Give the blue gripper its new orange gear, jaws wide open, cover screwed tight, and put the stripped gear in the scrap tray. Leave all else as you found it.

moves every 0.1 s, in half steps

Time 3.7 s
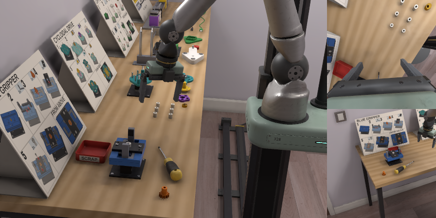C523 R503660635487599505591510540110e575539637

hold
R497498492497516501500
R490496481496540500500
R484496470491562501500
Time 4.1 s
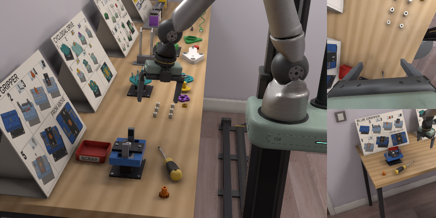C523 R501660632488599505597511520110e574539636

R478496462489580502500
R477492459489590502500
R477492455489594500494
R476494456489594500500
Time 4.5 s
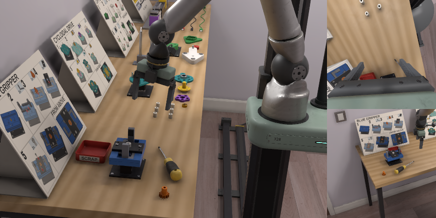C523 R496658623490599504588511453104e571541630

R476494456489594502492
R476492456489594500500
R476492456491594501490
R476494456491594501500
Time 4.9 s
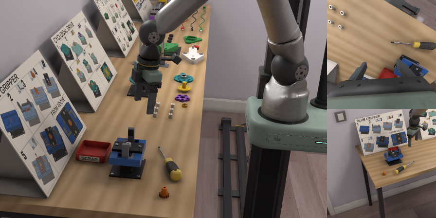C523 R491657614492600503535506406086e567543623

R478494457491594501489
R476492456492594499500
R477492455492594499489
R476494456494596500500
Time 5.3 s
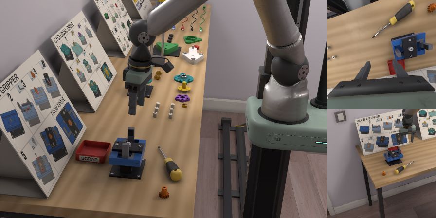C523 R486655604495600502464500407064e565547614

R476494456494594500488
R476494456494594500500
R478492457496594500488
R476492456496594499500
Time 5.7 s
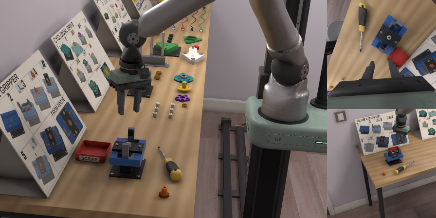C523 R481653594497600502411498454040e562552604

R476494456496594499489
R476494456496594499500
R477492455496594499491e488530463
R479494460496586499500
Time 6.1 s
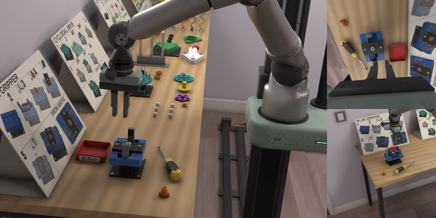C523 R475652584499600501403499524020e560559594

R483496468498572499497
R488496476501554498500
R491498484499536497500
R495498492498520499500
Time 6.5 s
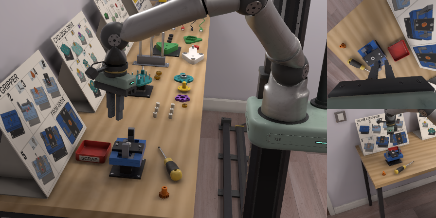C523 R473651580501600500418501557017e558564589

hold
R500500500
hold
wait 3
R503520499
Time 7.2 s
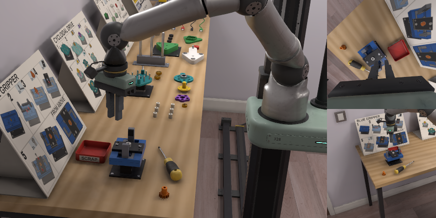C523 R473651580500600500419500558017e558564589

R504542495
R506562490
R508570490
R507560494
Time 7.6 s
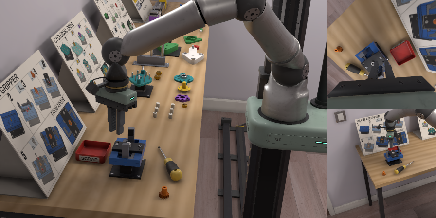C523 R474663578501600500418500558017e556568586

R503544497
R501530498
R500518500
R500508500
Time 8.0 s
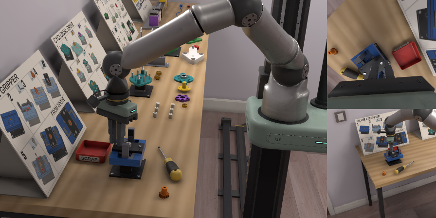C523 R474670578500600500418500558017e555571584

R500502500
hold
hold
R500500500500500500483
hold
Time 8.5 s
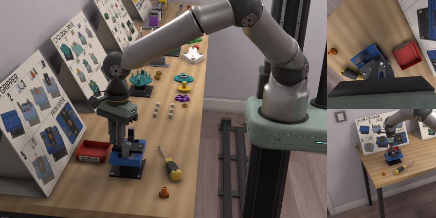C523 R474671578500600500418500558012e554571584

hold
hold
R500500500500476500500
R500500500500430500500
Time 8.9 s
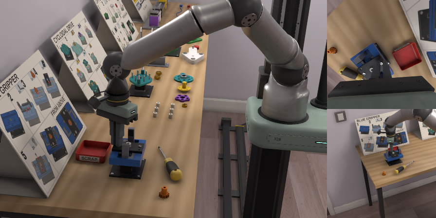C523 R474671578500600500415500552007e554571585

R500500500500400500500
R500500500500392500500
R500500500500390500500
R500500500498390499500
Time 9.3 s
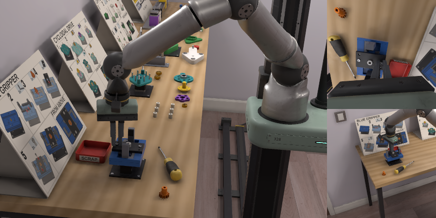C523 R474671578500600501403500475007e552567591

R500500500498392499500
R500500500500392500500
R500500500500390500500
R500500500500390500500
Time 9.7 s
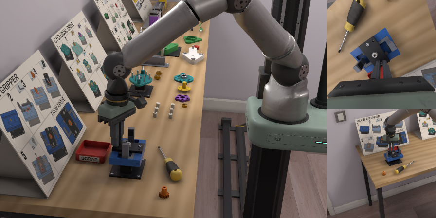C523 R474671578500600500453500411007e549565598

R500500500500390500500
R500500500500390500500
R500500500501392498500
R500500500501392498500
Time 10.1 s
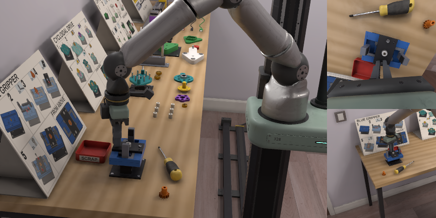C523 R474671578500600500534500406007e546564605

R500500500500390500500
R500500500498390499500
R500500500498392499500
R500500500500392500500
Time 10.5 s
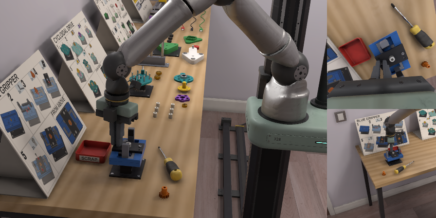C523 R474671578500600500589500453007e542563612

R500500500500390500500
R500500500500390500500
R500500500500392500500
R500500500500390500500
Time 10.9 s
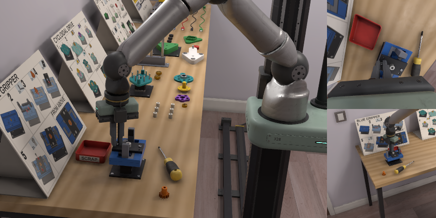C523 R474671578500600500590500544007e539564618

R500500500500390500500
R500500500498392499500e481510538
R500500500498392499500
R500500500500390500500
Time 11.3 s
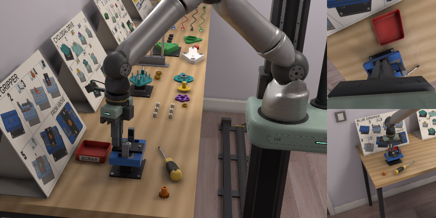C523 R474671578500600500528500596007e536566625

R500500500500416500500
R500500500500460500500
hold
hold
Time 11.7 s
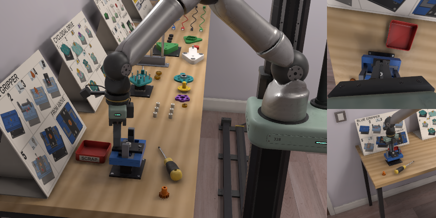C523 R474671578500600500489500599007e534567628

R500500500500516500510
R500500500500536500509
R500500500500568500500
R500500500500596500500
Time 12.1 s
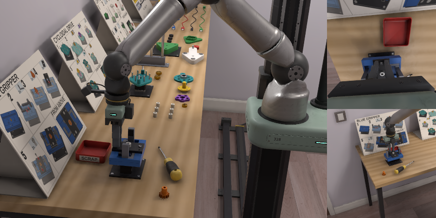C523 R474671578500600500518500598016e535566626

R500498500500608500500
R500498500500610500500
R500500500500608500500
R500500500500608500500
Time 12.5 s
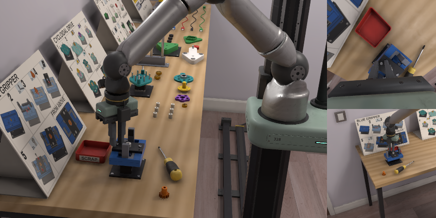C523 R474671578500600500584500554016e539564619

R500500500500610500500
R500500500500610500500
R500500500500610500500
R500500500500610500500
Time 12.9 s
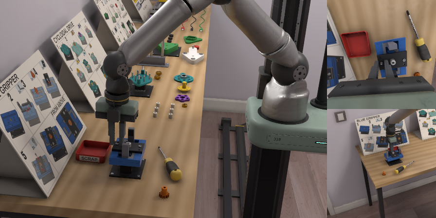C523 R474670578500600500596500473016e542563612

R500502500501608498500
R500502500501608498500
R500500500502608501500
R500498500502610501500e512500475
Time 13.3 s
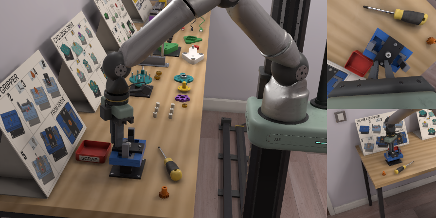C523 R474671578500600500545500411016e546563605

R500500500500610500500
R500500500500608500500
R503500499500608500500
R500500500500610500500
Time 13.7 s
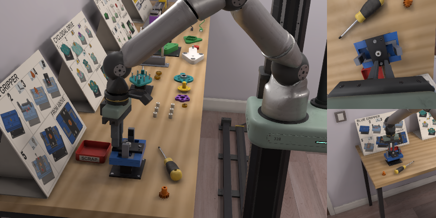C523 R474670577500600500464500407016e548564599

R499502502500610500500
R500500500500610500500
R500500500500610500500
R500500500500608500500
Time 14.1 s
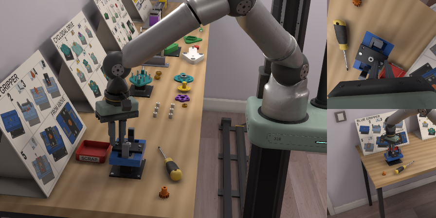C523 R474670578500600500406500465016e551567592

R500500500502608501500
R500500500502606501500
R500502500500592500500
R500500500500574500484
